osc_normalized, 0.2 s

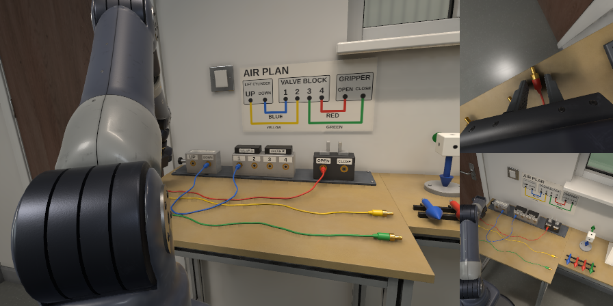R 577 314 15, 6 25 -97, 98 -21 0, 33. Camera -122 -190 318, 91 31 -25, 31 -95 -6

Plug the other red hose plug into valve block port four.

[0.000, 0.000, 0.000, 0.000, 0.000, 0.000, 0.40]
